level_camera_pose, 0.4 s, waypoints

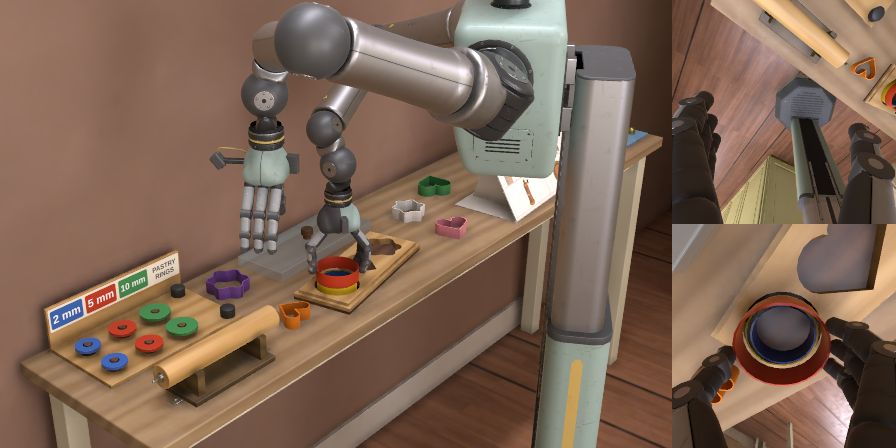R 3 987 1869, 0 100 -1, 97 0 26, 92, tips 0 -57 145, 23 48 147, 0 52 146, -23 47 147. L -115 716 1501, 0 100 0, 19 0 98, 126, tips 0 76 145, 23 -74 147, 0 -74 147, -23 -74 147. Base. Camera 1879, 0 43 90, 100 0 0
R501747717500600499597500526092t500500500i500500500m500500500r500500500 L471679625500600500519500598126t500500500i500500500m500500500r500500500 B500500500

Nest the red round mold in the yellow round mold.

R501751717500600500597500526077t500509501i500497500m500492500r500498500
